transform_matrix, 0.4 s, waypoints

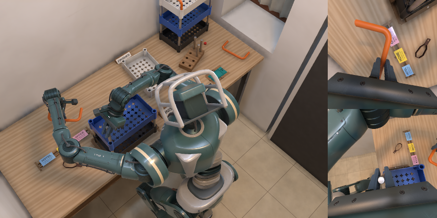R 296 240 1022, 1 49 -87, 100 1 1, 13. L 591 310 852, -1 -1 -100, -73 68 0, 13. Base. Camera -396 547 2317, 40 -37 -84, -67 -74 1
right matrix: -0.016 1.000 0.008 0.296 0.872 0.010 0.490 0.240 0.489 0.015 -0.872 1.022; gripper: 0.013
left matrix: -0.683 -0.730 -0.006 0.591 -0.730 0.683 -0.009 0.310 0.011 -0.002 -1.000 0.852; gripper: 0.013
base: 0.000 0.000 0.000

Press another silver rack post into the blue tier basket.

right matrix: -0.008 1.000 0.011 0.296 0.873 0.002 0.489 0.243 0.489 0.014 -0.872 1.006; gripper: 0.000
left matrix: -0.689 -0.725 0.000 0.591 -0.725 0.689 -0.002 0.310 0.001 -0.001 -1.000 0.852; gripper: 0.000
